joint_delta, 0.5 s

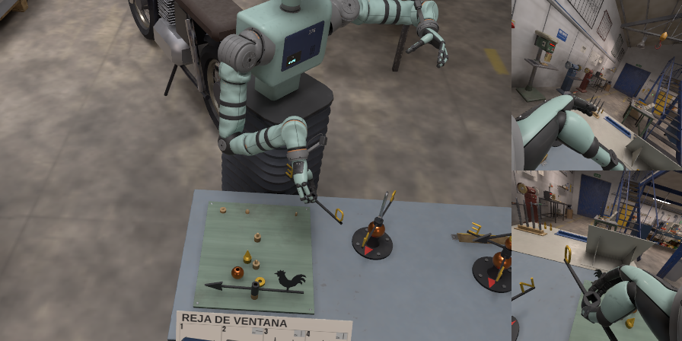R joints 6 13 -2 129 25 -114 112, 434 -293 990, 43 23 -87, 48 -88 0, 22, tips 13 22 104, 21 56 106, 5 57 105. L joints 50 72 -21 128 82 -49 119, 452 119 1322, 13 -94 -31, -99 -13 -3, 81, tips 13 10 103, 18 -89 104, 3 -89 105. Torso joints 345. Base. Camera 1112 -1195 2124, -52 51 -68, 67 74 4

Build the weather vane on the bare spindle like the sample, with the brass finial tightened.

R659495443417584447498485t502516495i499492498m499494498 L499501501502500500501500 B500500500
